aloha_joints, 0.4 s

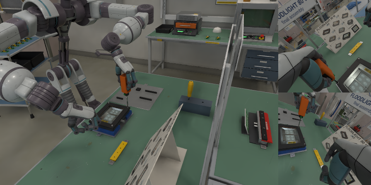R joints 80 76 -76 84 115 -52 -52, 673 -554 968, 1 1 -100, 69 72 1, 5, tips 24 40 134, 26 76 135, 9 54 92. L joints 104 14 -99 105 47 -78 89, 638 -188 1014, 0 0 -100, -98 18 0, 35, tips 25 -29 153, 33 -85 155, 9 -84 154. Torso joints 524. Base. Camera 1210 -995 1550, -44 73 -51, 87 50 -3
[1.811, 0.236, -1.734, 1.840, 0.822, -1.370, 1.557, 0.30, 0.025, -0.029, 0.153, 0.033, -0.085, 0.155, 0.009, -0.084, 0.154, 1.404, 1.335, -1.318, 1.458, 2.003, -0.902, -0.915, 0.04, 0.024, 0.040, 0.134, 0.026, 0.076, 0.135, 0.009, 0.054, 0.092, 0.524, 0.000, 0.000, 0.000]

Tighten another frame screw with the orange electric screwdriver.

[1.813, 0.239, -1.732, 1.843, 0.826, -1.373, 1.554, 0.17, 0.030, -0.067, 0.141, 0.032, -0.063, 0.149, 0.008, -0.066, 0.147, 1.403, 1.336, -1.319, 1.459, 2.002, -0.901, -0.914, 0.04, 0.024, 0.040, 0.134, 0.026, 0.076, 0.135, 0.009, 0.054, 0.092, 0.524, 0.000, 0.000, 0.000]
